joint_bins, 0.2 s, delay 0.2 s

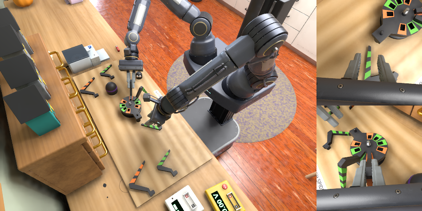R joints 46 46 51 108 -4 16 108, 546 -108 90, 44 69 -58, 84 -54 1, 9. L joints -18 37 -15 99 19 25 123, 563 95 75, 35 -36 -86, -72 -69 0, 31. Torso joints 514. Base. Camera 769 497 821, -31 -49 -82, -85 53 0

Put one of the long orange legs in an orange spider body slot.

128 128 128 128 128 128 128 70 128 128 128 128 128 128 128 73 128 128 128 128
